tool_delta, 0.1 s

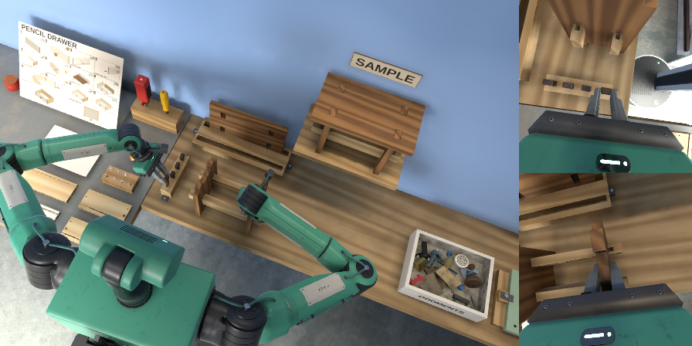R 122 1402 654, 15 90 41, 93 1 -36, 18. L -204 1431 741, 44 88 -18, -36 -1 -93, 19. Base. Camera 1541, 8 88 47, 100 -9 0

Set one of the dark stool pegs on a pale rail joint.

R500500499500500500482 L522501477500500500481 B500500500
